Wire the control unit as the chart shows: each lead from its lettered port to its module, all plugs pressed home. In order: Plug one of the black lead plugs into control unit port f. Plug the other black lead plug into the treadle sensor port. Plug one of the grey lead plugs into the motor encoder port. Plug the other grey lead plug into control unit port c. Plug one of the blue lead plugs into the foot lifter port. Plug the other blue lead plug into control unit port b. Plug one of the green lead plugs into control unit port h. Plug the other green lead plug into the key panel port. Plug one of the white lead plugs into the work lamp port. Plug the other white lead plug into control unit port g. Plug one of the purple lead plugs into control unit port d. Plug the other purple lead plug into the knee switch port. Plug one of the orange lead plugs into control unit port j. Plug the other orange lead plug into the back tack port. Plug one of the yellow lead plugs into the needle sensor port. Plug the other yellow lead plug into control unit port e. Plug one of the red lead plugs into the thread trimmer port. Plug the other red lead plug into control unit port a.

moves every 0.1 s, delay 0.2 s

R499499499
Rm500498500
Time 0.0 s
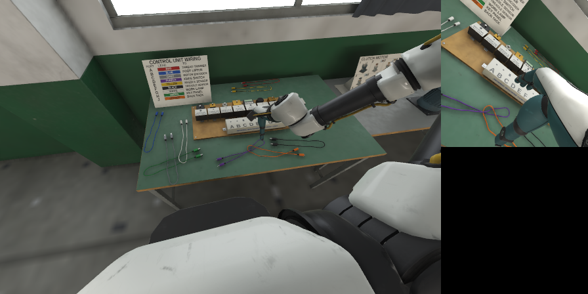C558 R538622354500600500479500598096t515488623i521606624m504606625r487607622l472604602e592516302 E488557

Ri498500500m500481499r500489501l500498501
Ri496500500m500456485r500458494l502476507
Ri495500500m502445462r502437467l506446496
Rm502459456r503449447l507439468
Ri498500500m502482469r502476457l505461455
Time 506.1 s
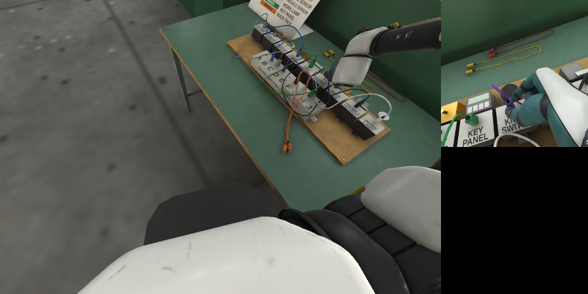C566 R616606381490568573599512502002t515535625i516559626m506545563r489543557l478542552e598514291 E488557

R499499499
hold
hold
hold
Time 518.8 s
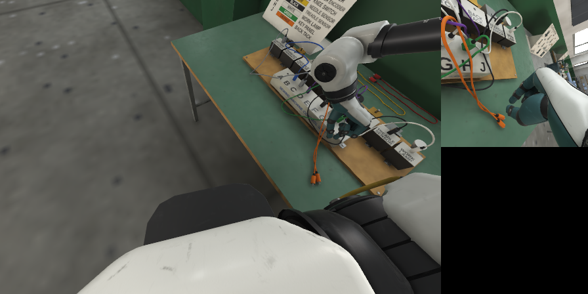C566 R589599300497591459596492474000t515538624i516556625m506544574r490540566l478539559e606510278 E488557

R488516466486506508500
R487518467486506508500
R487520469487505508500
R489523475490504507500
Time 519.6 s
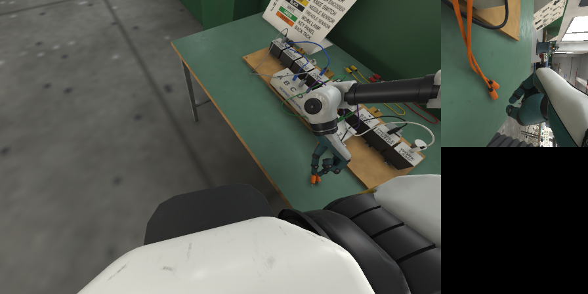C566 R581616278475572435593500463000t515538624i516556625m506544574r490540566l478539559e610525282 E488557

R499501499
hold
hold
hold
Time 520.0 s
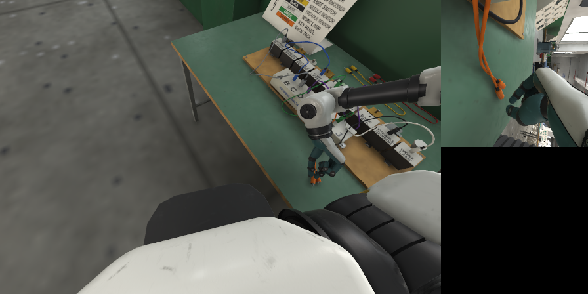C566 R581618278475572435593500464000t515538624i516556625m506544574r490540566l478539559e609525284 E488557

hold
hold
R499499500
hold
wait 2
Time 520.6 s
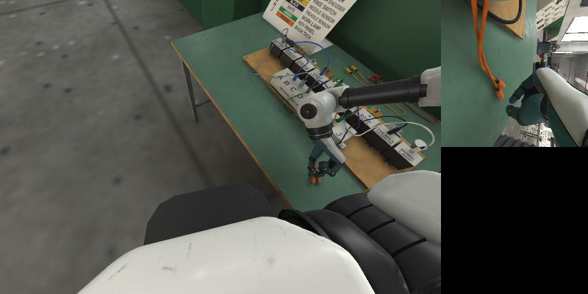C566 R580618278475572435593500464000t515538624i516556625m506544574r490540566l478539559e608524284 E488557

Rt500487500i499513500
hold
hold
hold
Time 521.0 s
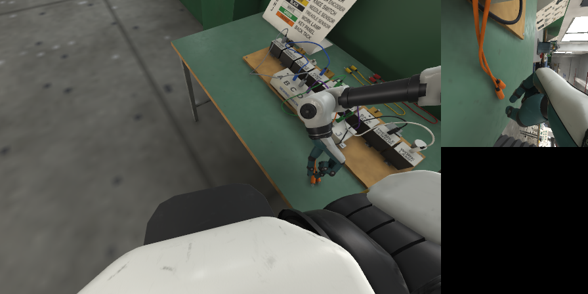C566 R580618278475572435593500464010t515529624i515565625m506544574r490540566l478539559e608524284 E488557

hold
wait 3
R501501499
R503505498
R504508497
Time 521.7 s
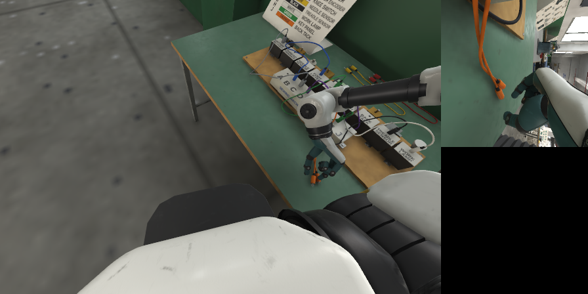C566 R581618278475572435593500464016t515525624i515569625m506544574r490540566l478539559e608525284 E488557

R502509497
R501508499
R500506499500501500500
R499504500
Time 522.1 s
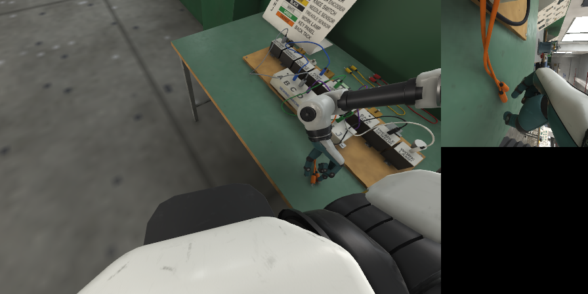C566 R582622277475572435593500464016t515525624i515569625m506544574r490540566l478539559e607526286 E488557

R499501499
hold
hold
hold
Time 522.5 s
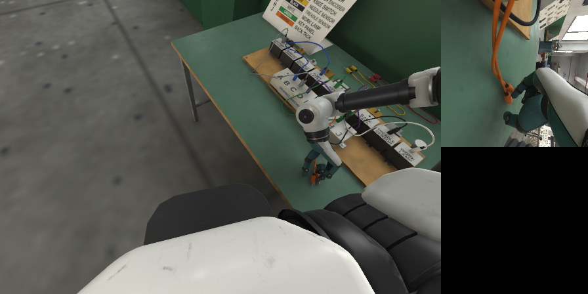C566 R582624278474572435593500463016t515525624i515569625m506544574r490540566l478539559e607526287 E488557

R499499498
R498500498
R498500499
R498500503
R497501502
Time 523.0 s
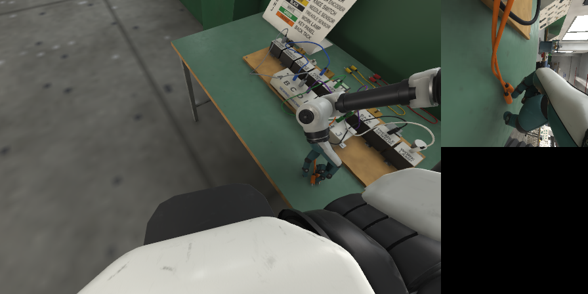C566 R582624277474572435593500463016t515525624i515569625m506544574r490540566l478539559e606526287 E488557

R495501499
R494502498
R495502501i500499500
R496501503
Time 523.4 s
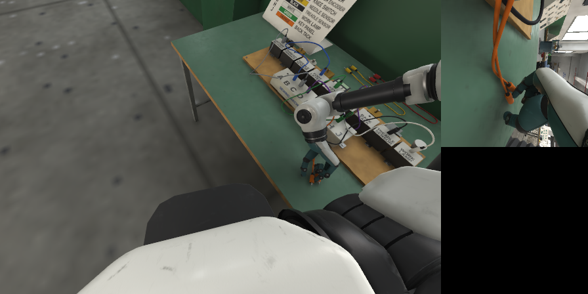C566 R581625278474572435593500463017t515525624i515570625m506544574r490540566l478539559e603525291 E488557

R496501502
R497501499
R498502498
R498501499
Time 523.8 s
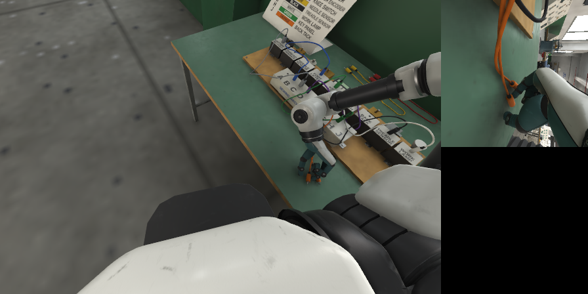C566 R579626279474572435593500463016t515525624i515569625m506544574r490540566l478539559e601524294 E488557

R499501500
R499501499
hold
Rt501504499i501494499m500500498r500501499l501500499
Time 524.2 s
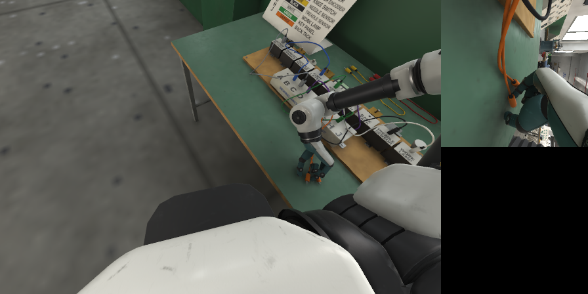C566 R579627279474572435593499463016t514526624i515569625m506544574r490540566l478539559e600524295 E488557

Rt502506499i502493499m500500497r500500497l501500497
Rm500500497
Rt502506499i502492498m500500497r500500497
Rt502510498i502486497m500500497r500500497l500500498
R499500500t502511497i503485496m500500497l500500498
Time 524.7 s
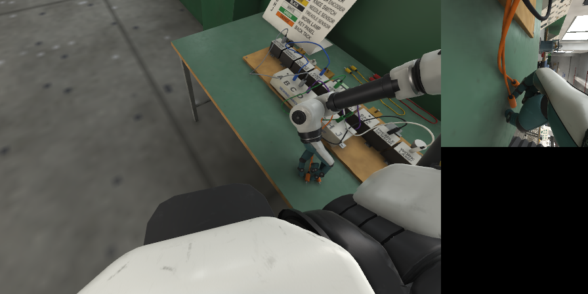C566 R579627279475572435593499463010t515531623i515567625m507544571r490540563l479539557e600524295 E488557

Rt502509498i502487497m500500497r500500497l500501498
R499499499t501508498i502489497m500500497r500500497l501501498
Rm500500497l500501498
Rt501509497i502488496m500500497r500501498l500501498
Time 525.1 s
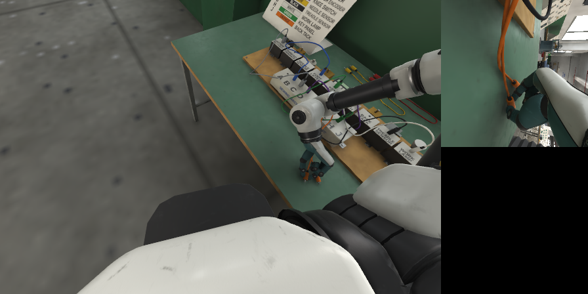C566 R579627279475572435593499463001t515536622i516560624m507544567r490540560l479540554e600524295 E488557

Rt501510497m500500497l500501498
Rm500501498r500501498
Rr499501499
Rt501510497m500501499r499501499
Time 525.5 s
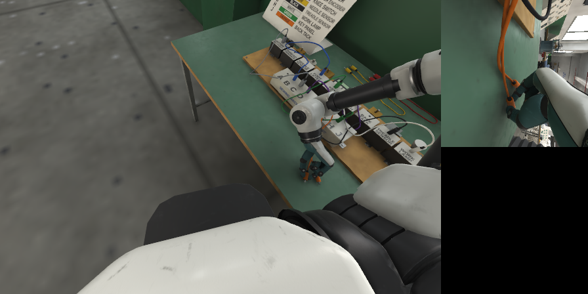C566 R579627279475572435593499463001t515536622i516560624m507545563r490541557l479541552e600524294 E488557

hold
hold
Ri502488496r500502499l500500499
R499499499
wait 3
Rt501505498i501494498
Rt500501500i500499500
Rt500498500i500502500
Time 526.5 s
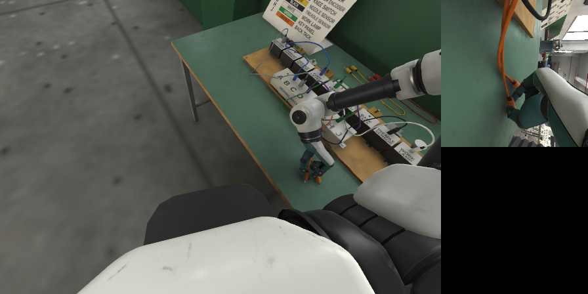C566 R579627279474572435593500463001t515536623i516560624m507545562r490543556l478541551e600524294 E488557

Rt500496500i500504500
Ri500504500
hold
Ri500503500
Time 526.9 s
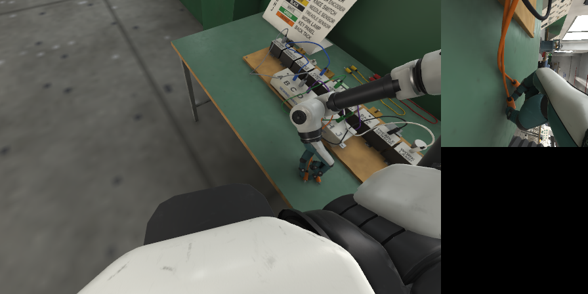C566 R579627279474572435593500463006t515533623i516563624m507545562r490543556l478541551e600524294 E488557

hold
Ri500503501
hold
Rt500499500
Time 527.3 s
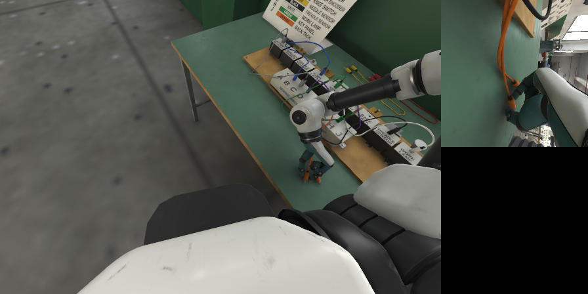C566 R579627279474572435593500463008t515532623i516565624m507545562r490543556l478541551e600524294 E488557

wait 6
R499498499
R499494499
R499489499
R500485499t500497501m500499504r500498504l501498502
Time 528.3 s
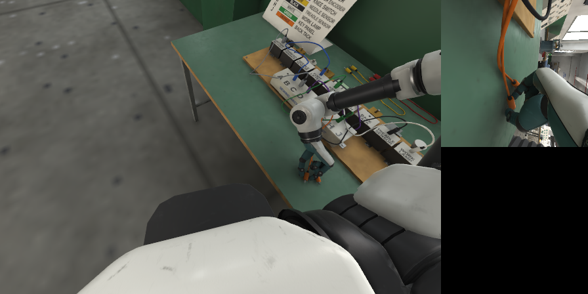C566 R579626279474572435593500463010t515531623i516566625m507545562r490543556l478541551e600524294 E488557

R500483498t500495501m500498507r500499503l501498505
R499484498t500495501i499501500m500499508r500498507l500499504
R499486499i499502501m499500507r500500504l500499503
R499491499t500498501m499500502r500500504l500501503
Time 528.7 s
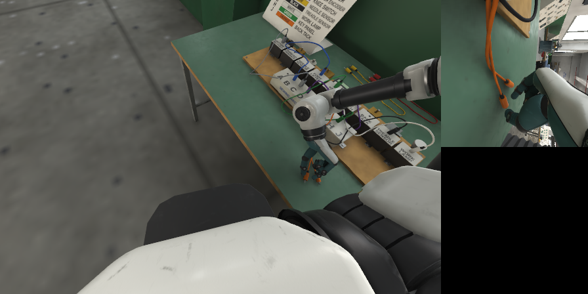C566 R579620279474572436593500463013t515527623i515567625m507543569r490542560l479540554e605523288 E488557

Rm500500502r500500502l500500503
R499498499m500500502r500500502
Rl500500502
Rm500500502r500499501
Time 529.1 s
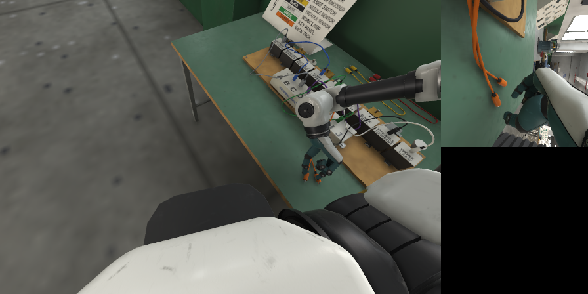C566 R579618279474572435593500463016t515525624i515569626m506543572r490541564l478540558e606523287 E488557

R499501500500502500500r500499501l501500501
R498504501501507500500
R497507502501509501500r500500501
R497510501501508501500r500500501
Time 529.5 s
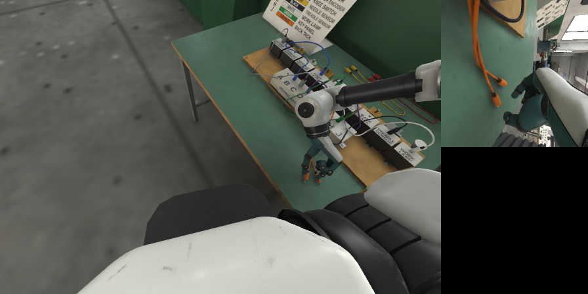C566 R579619279473572436592500461016t515525624i515569626m506543574r490540565l478540559e606524287 E488557

R498510501500504500500
R498507500
R499504500
hold
